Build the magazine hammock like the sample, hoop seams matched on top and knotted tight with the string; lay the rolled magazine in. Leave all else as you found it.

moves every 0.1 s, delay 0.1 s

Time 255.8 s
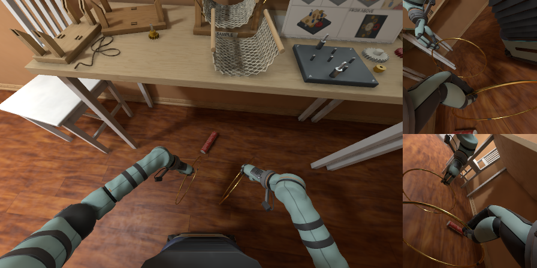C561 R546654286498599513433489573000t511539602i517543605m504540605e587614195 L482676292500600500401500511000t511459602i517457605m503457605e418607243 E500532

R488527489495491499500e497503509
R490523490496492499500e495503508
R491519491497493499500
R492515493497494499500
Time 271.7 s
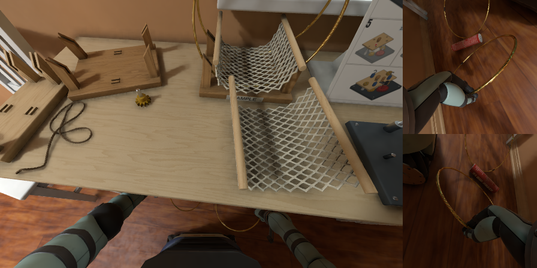C561 R582729244536590475439543567000t512540602i517543605m504540605e582616205 L450718292455589505414458472000t511459603i518458605m503457606e435611244 E500532

R495497503i499484492 Lm501505497
R495497503
R495498503 Lm501506497
R495498503 Lt504489495
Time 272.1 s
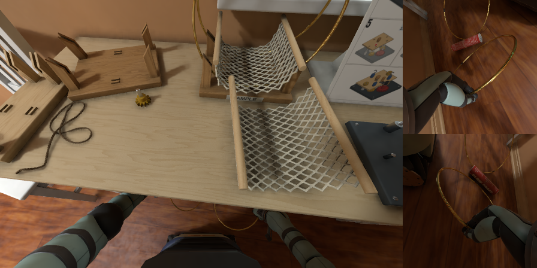C561 R581729245536590475439543566000t511541602i518542605m504540605e581616206 L450718292455589505414458472000t510459603i518458605m503457605e435611244 E500532

R495498503 Li499509496
R495498503 Li499510496
R495498502 Lt504489495
R495498502 Lt504488495
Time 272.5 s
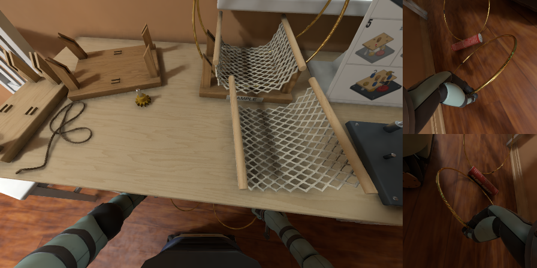C561 R578729246536590475439543566000t512541602i518542605m504540605e580617206 L450718292455589505414458472000t511459603i518458605m503457606e435611244 E500532

R495498503
R495498503
R495498503
R495498503
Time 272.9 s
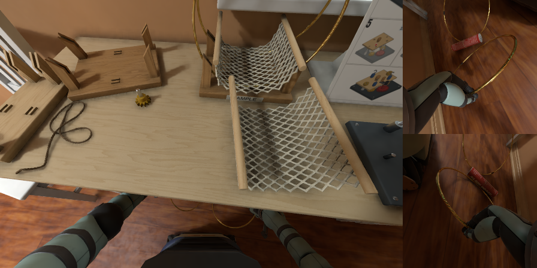C561 R576729248536590475439543566000t512541602i518542605m504540605e579617207 L450718292455589505414458472000t511459603i518458605m503457605e435611244 E500532

R495498503
R495498503
R495498502
R495498502
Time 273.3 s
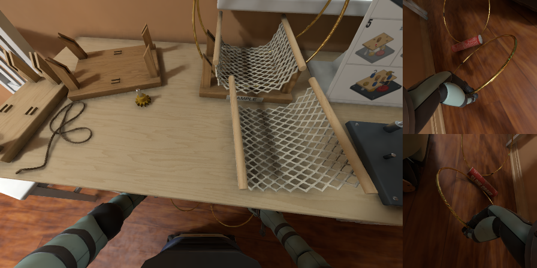C561 R574729249536590475439543566000t512541602i518542605m504540605e577617208 L450718292455589505414458472000t511459603i518458605m503457605e435611244 E500532

R497498502
hold
hold
hold
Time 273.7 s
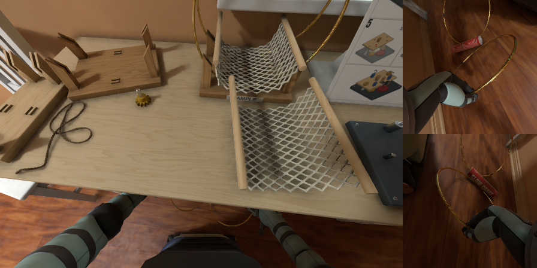C561 R573729250536590475439543566000t512541602i518542605m504540605e577618209 L450718292455589505414458472000t511459603i518458605m503457605e435611244 E500532

R499497501
R498497503
R497498504
R497498504
R497498504500501500500
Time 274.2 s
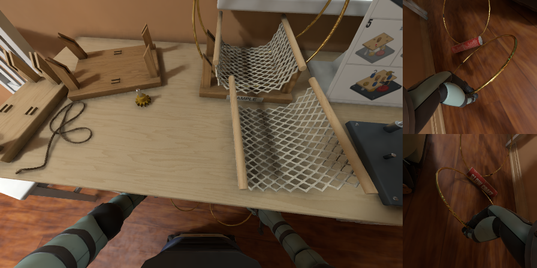C561 R573729251536590475439543566000t512541602i518542605m504540605e576618209 L450718292455589505414458472000t511459603i518458605m503457605e435611244 E500532

R497498505
R497498505
R497498504 Li498510495
R498498504
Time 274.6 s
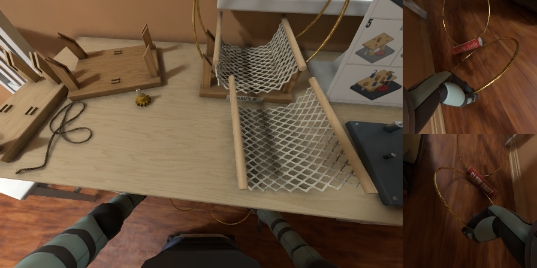C561 R571729253536590474439543567000t512541602i518542605m504540605e575618211 L450718292455589505414458472000t511459603i518458605m503457605e435611244 E500532

R498497505500501500500
R497497505
R497498505
R498498504
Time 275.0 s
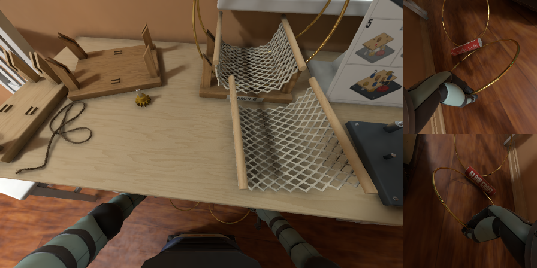C561 R570729255535590474440543567000t511541602i518541605m504540605e574618213 L450718292455589505414458472000t510459603i517459604m503457606e435611244 E500532

R498498504500501500500
R498498505
R498498505
R497498504
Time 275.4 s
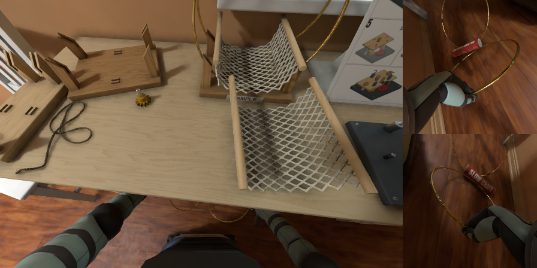C561 R570729257535590474440543568000t511541602i518541605m504540605e573618215 L450718292455589505414458472000t510459603i517459604m503457606e435611244 E500532

R497498504500501500500
R498497505
R498497505
R498498503
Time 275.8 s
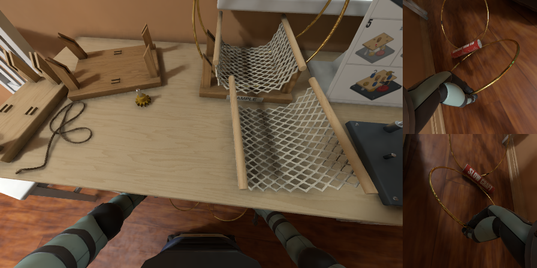C561 R569729259535590473441543568000t511541602i518541605m504540605e572618217 L450718292455589505414458472000t510459603i517459604m503457606e435611244 E500532

R498498501
hold
hold
hold
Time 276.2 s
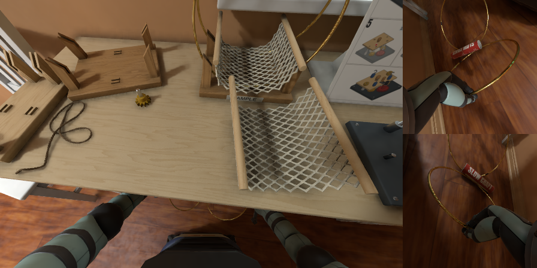C561 R568729260535590473441543568000t511541602i518541605m504540605e572618218 L450718292455589505414458472000t510459603i517459604m503457606e435611244 E500532

hold
hold
hold
R500498501 L501497498500500501500
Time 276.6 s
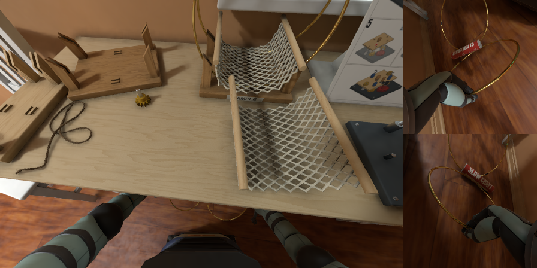C561 R568729260535590473441543568000t511541602i518541605m504540605e572618218 L450718292455589505414458472000t510459603i517459604m503457606e435611244 E500532

R499497503501500500500 L501497497500499501500
R499497504 L501497497
R499497504 L501496497500499500500
R499497504 L501496497
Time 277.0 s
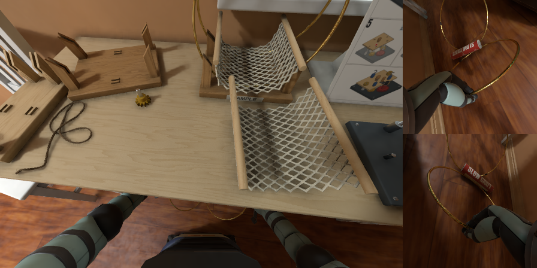C561 R568729261535590474441543568000t511541602i518541605m504540605e572618219 L450718291455589504414458471000t510459603i517459604m503457606e435611243 E500532

R499497504 L501497497500499500500
R499497504 L501497497500499500500
R499497504 L502496497500499500500
R499496504 L502496498500499500500
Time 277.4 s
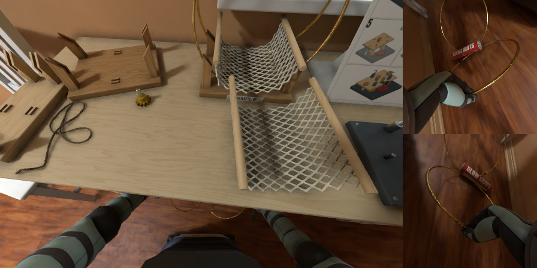C561 R568729263535590474441543568000t511541602i518541604m504540605e571617221 L451718290455589503415458470000t510459603i517459604m503457606e433611242 E500532

R499496505 L502497498500499500500
R499497505 L501497497500499500500
R499497504 L501497497
R499497504m501491495 L501497497500499500500
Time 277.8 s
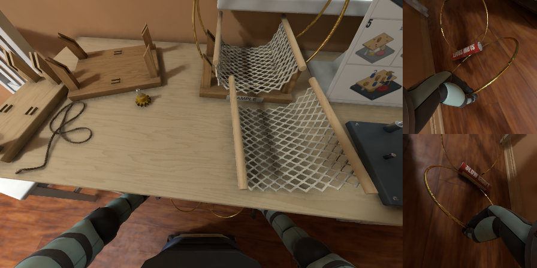C561 R567728265535590474441543568000t511541602i518541604m504540605e571617223 L451718290454589502415457468000t510459603i517459604m503457606e432612241 E500532

R499497504 L502497497
R499497504i498486493 L502497498500499500500
R499497504 L502497498
R499497504 L502497498501499500500
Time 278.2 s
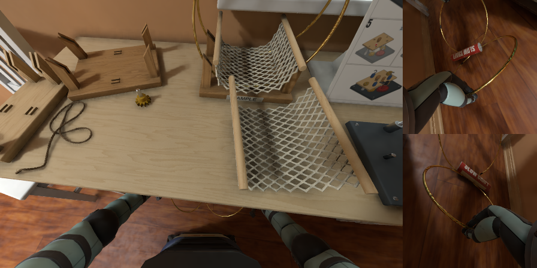C561 R567728267535590474441543568000t511541602i518540604m502540605e570617225 L452718289454589502416457468000t510459603i517459604m503457606e432612240 E500532

R499496504i498488494 L501497498
R499496504t505519490 L501497497500499500500
R500497504 L501497497
R499497503 L501497498
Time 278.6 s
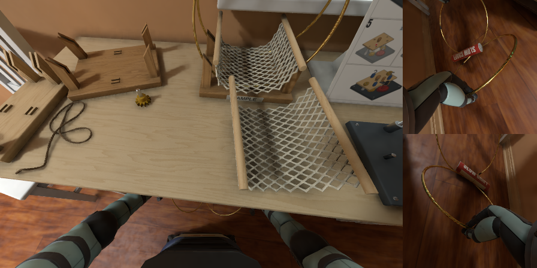C561 R567728269535590474441543568000t511541602i518539604m502539604e569616227 L452717288454589502416457466000t510459603i517459604m503457606e431613239 E500532

L501497499
Rt505519489
Li500509496
hold
Rt504519490m502491495
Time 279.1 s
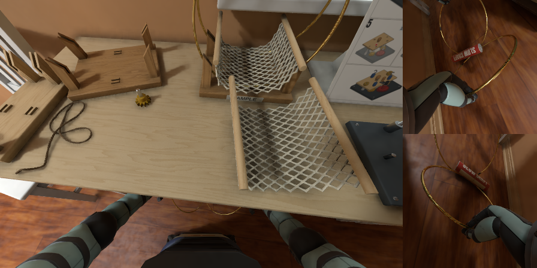C561 R567728270535590474441543568000t511542602i518540604m502540605e569616229 L453717288454589501416458466000t510459603i517459604m503457606e431613238 E500532

hold
R500496500
Rt503520489m500491495
hold
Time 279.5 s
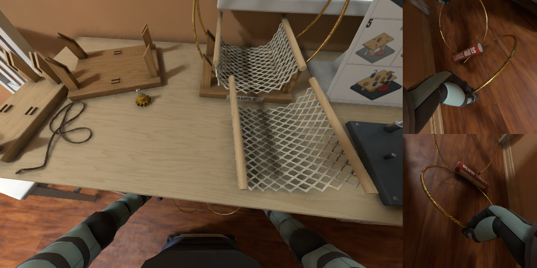C561 R567727270535590474441543568000t512541602i518540604m505540605e569616228 L453717288454589501416458466000t511458603i518459604m503457606e431613238 E500532

hold
hold
R499498499 L500498498500499500500
L500498497500498500500
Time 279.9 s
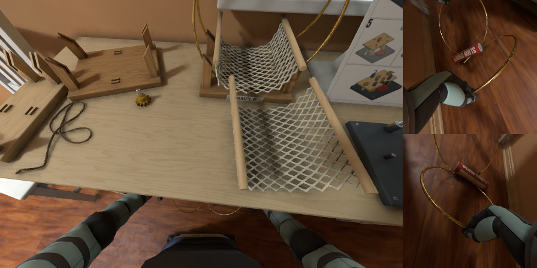C561 R567727270535590474441543568000t512541602i518540604m505540605e569616228 L453717288454589501416458466000t511458603i518459604m503457606e431613238 E500532

R498498499 L500498497500497500500
L499498497500497500500
L500498496500498500500
Rt502521488 L500498496501498500500
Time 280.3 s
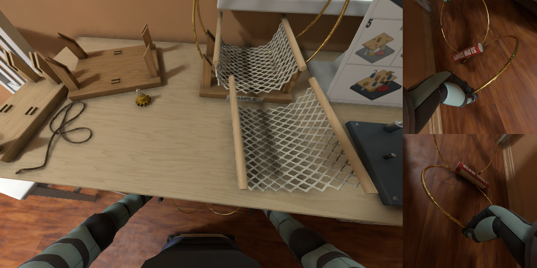C561 R566728270535590474441543568000t512541602i518539604m505540605e569616228 L452717287454589499418457462000t511458603i518459604m503457606e431613237 E500532

R498497500t501514493i499493497m499494497 L500498496501497500500
Rt500511495i499495498 L499499496
Rt500509496i499497498m499496498 L500499496500498500500
R499498500t500511495i499494497m500495497 L500498496500497500500
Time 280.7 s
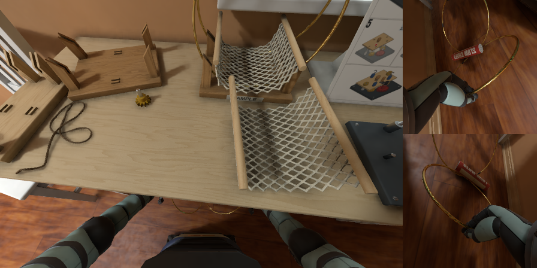C561 R566727270535590474441543569000t511541602i518541605m503540605e569616228 L452718285454589498419458459000t511458603i518459604m503457606e430614236 E500532

Rt501513494i499491496m501494497 L500498496
R498497500t502515492i499488494m501493496 L500498496500498500500t503491496i498507497m501505497
Rt501513494i499491496m502493497 L500498496500497500500t503490496
L500498496500498500500
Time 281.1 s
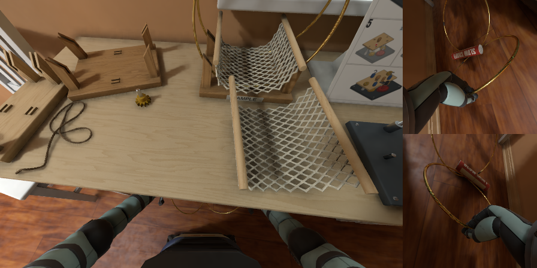C561 R566728270535590474441543568000t511541602i518540604m502540605e569616229 L452718284455589497420458457000t511458603i518459604m503457606e429614234 E500532

R499498500t502513493i499491496m502493496 L500498496500498500500t504490496
Rt500514493 L500499496500497500500
L500499496
R499497500t500514493 L500498496500498500500
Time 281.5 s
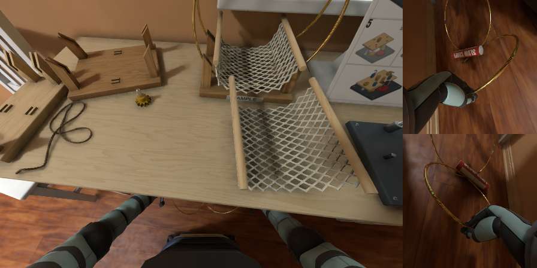C561 R565728270535590474441543568000t511542602i520538604m502539605e568616229 L452718282455589494422458453000t510459603i517458605m503456606e429615232 E500532

L500498497500498500500
Rt501515492i497491495m502493496
Rt501516492i496490495m502492496 Li500509497
Rt502517491i497489494 Lt504489495
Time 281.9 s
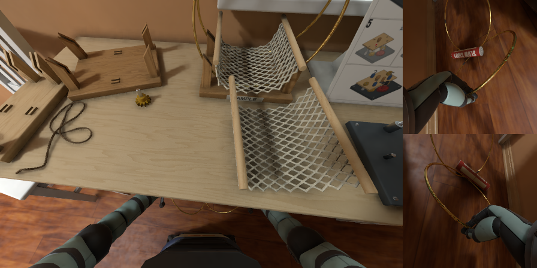C561 R565728271535590474441543568000t510542602i517539604m502540605e568616229 L452718281455589494423458452000t510459603i517458605m503456606e428615231 E500532

Rt503518490i499488493m502490495 Li500509496m500506497
Ri498487493m500491495 Li499510495
Lt503488495m501506497
L500499500i499508496m501506497
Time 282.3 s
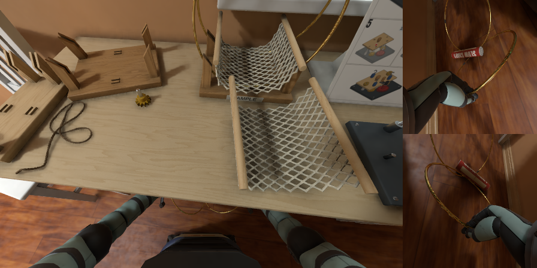C561 R565728271535590474441543568000t512543602i518539604m504540605e568616229 L452718281455589494423458452000t510458603i518459604m503457605e428615231 E500532

Li499508497
hold
Rt501518490
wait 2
L501498500e496496509
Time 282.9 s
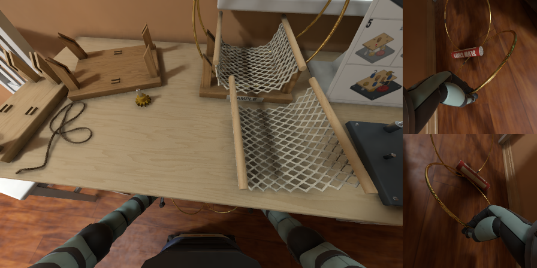C561 R565728271535590474441543568000t511542602i517539604m504540605e568616229 L452718282455589494423458452000t510458603i518459605m503457605e429615232 E500532

Ri499487493 Le492493515
L500498499e493492517
Le495492517
Le497491517
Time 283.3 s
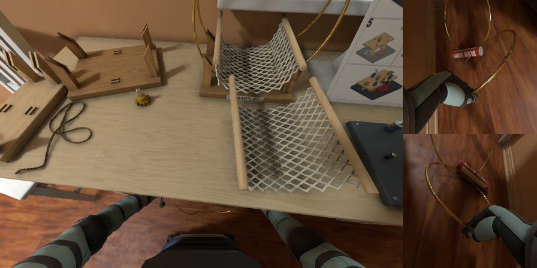C561 R565728271535590474441543568000t511543602i517539604m504540605e568616229 L452718282455589494423458452000t510458603i518459605m503457605e426613236 E500532

Le498492518
Le500492517
L500498499
hold
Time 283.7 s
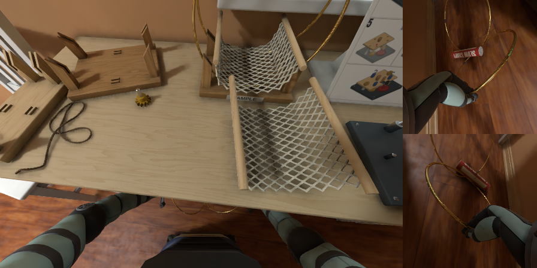C561 R565728271535590474441543568000t512543602i517539604m504540605e568616229 L452718282455589494423458452000t510458603i518459605m503457605e424609243 E500532

Lt502488495
hold
hold
L503494495500498500500
L506491491500496500500
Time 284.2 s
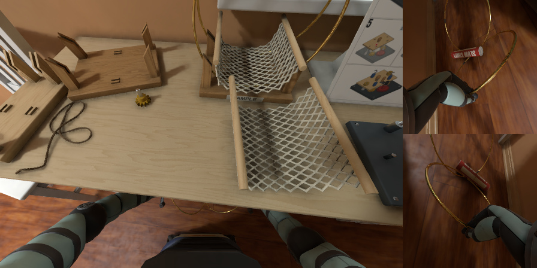C561 R565728271535590474441543568000t512543602i517539604m504540605e568616229 L452718281455589493423458452000t510458603i518459605m503457606e424609243 E500532

L508490490500495501500
Rt500518490 L508491491500495501500
L508491492500495501500
L509491491500495501500
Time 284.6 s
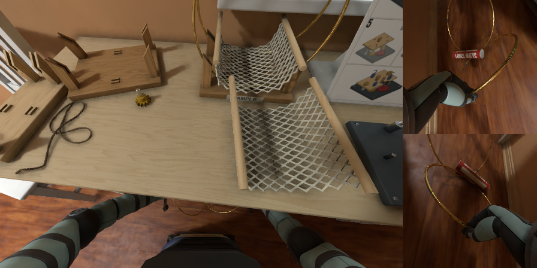C561 R565728271535590474441543568000t511543602i517539604m504540605e568616229 L456715277455589490428457446000t510458603i518459605m503457606e421610240 E500532

L509492492500495501500
L509492493500495501500
L509492493500495500500
L509492493500495500500
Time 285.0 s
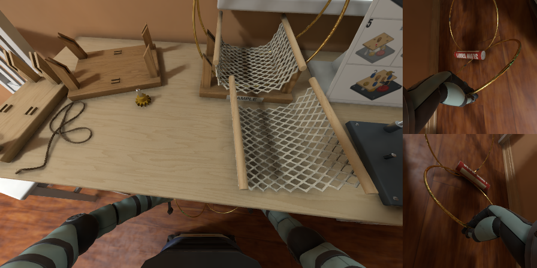C561 R565728271535590474441543568000t511543602i517539604m504540605e568616229 L459712274454588486433456441000t510458603i518459605m503457606e420611237 E500532

L509492494500495501500
L510492495500495501500t502489495
L510492495500495501500
Ri499488494 L510493495500495501500
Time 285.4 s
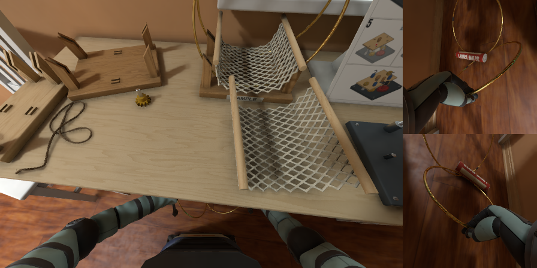C561 R565728271535590474441543568000t511543602i517539604m504540605e568616229 L463709272455588483438455436000t510458603i518459605m503457606e420612234 E500532

L510493496500495500500e506501501
L510493496499495500500e506501501
Ri499487493 L510493496499495501500e507502499
Rt499518489 L510493497500495501500
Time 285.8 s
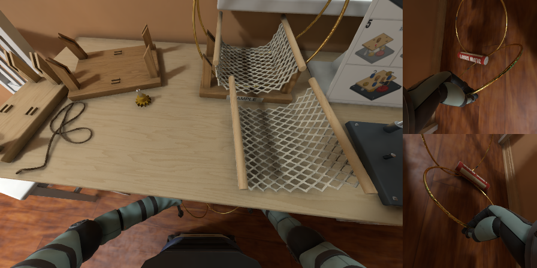C560 R565728271535590474441543568000t511543602i517539604m504540605e568616229 L467707270456587479443454432000t510458603i518459605m503457606e422613233 E500532

L506495499
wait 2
Ri499488494
Lt501489495
R500497499501502499500 L503497500500498500500
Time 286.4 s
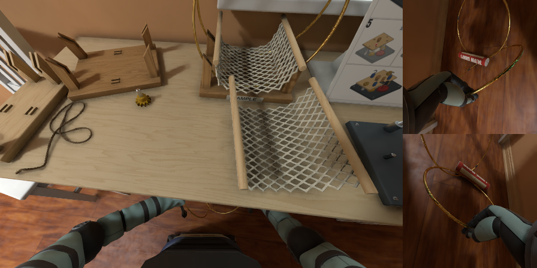C561 R565728271535590474441543568000t511543602i517539604m504540605e568616229 L470705269456587477446454429000t510458603i518459605m503457606e424614232 E500532

R501497500502505498500 L507495501500496500500
R502497500t499518490 L509494502500496500500
R502497500 L508495502500496500500
R502498500 L507495502500496500500
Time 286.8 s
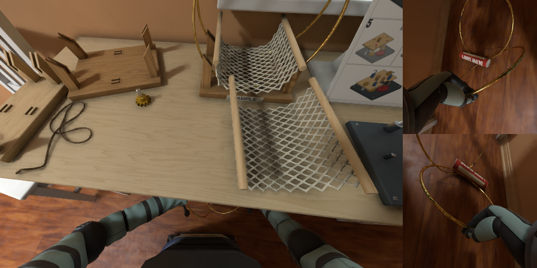C561 R566727271535590474445543572000t511543602i517539604m504540605e568616228 L472704270457587475449454427000t510458603i518459605m503457606e426614232 E500532

R502498500 L508495502500496500500i499509496
R502497500 L508495503500496500500
R502497500 L507496503500497500500
R502497500 L507496503500497500500
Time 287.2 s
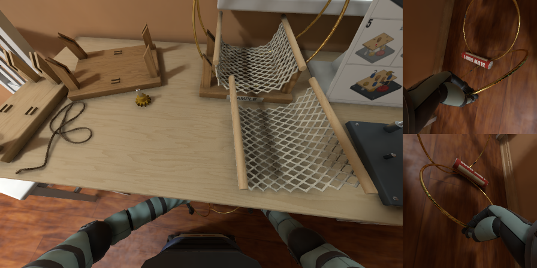C561 R567728271535590474445543572000t511543602i517539604m504540605e568616228 L476703271459587472454453424000t510458603i519460605m503457606e429615233 E500532

R502497500 L508496503501496500500
R502497500 L508496503501496500500i498507497
R503497500t498518490 L508495503500497500500
R503497500 L507496504500497500500
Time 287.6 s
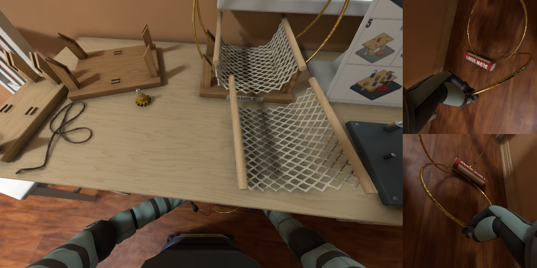C561 R568728271535590474445543572000t511543602i517539604m504540605e569616229 L479702272460587470458454422000t510458603i519460605m503457606e432615233 E500532

R502497500 L507496504500496500500i498508496
R502497500 L507496504500496500500
R502497500 L507496504500497500500
R503498499 L506496504501498500500m501507496
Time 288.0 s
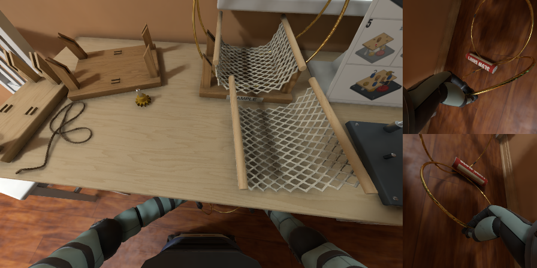C561 R569727271535590474445543572000t511543602i517539604m504540605e569616229 L482700274462587468463453420000t509458603i517460604m503456606e436615234 E500532

R503498498m501491494 L506496505501498500500
R503497498 L506496506
R504497498 L505496505501499499500
R504497499t499517490m503490494 L506496505501499499500
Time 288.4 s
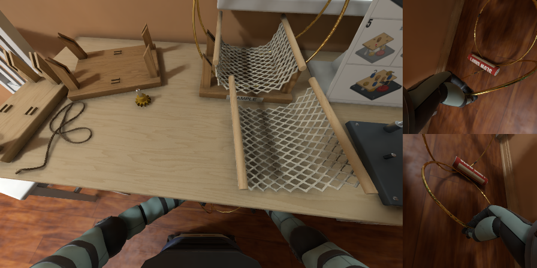C561 R570728271535590474445543572000t510543601i517539604m502540605e570616229 L485699276463587467465454419000t509458603i516460604m502456606e439614236 E500532

R504497499i499487493 L506496505
R504497498 L505497505501499499500
R504497498t499516491 L505497506
R504497498t499515491 L506496506501499499500
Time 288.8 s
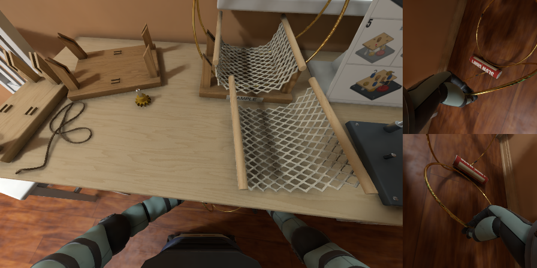C561 R572728271535590474445543572000t510544601i517539604m502540605e571615229 L488698279464588468465455418000t509458603i516460604m502456606e441614237 E500532

R504497498m503489494 L505496506
R504497498 L505497505501498500500
R504497498 L506497505
R504497498 L505497506501499499500
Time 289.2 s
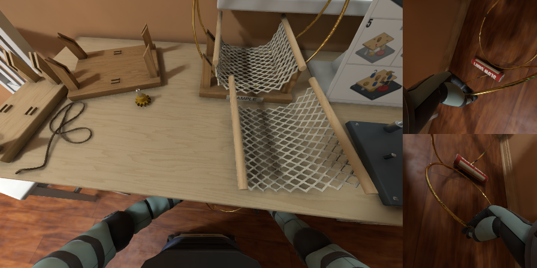C561 R574728270535590474445543572000t510544601i517539604m502540605e572615228 L490698281466588468466456417000t509458603i516460604m502456606e443613239 E500532

R504497498 L505497507501499499500
R504497498m502489493 L505497506
R504497498 L505497506501499499500
R504497498t498515492 L505497506501498499500
